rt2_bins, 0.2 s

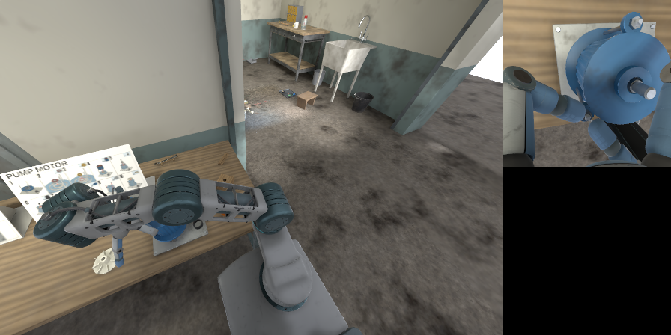R 391 380 134, 11 -20 -97, -73 -68 5, 12, tips 0 -16 127, 124 0 138, 0 15 128, -124 0 138. Base. Camera 13 132 731, 62 -27 -74, -39 -92 0

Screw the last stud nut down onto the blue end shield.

0 128 128 129 122 146 210 236 128 128 128 128 128 128 128 128 128 128 128 128 128 128 128
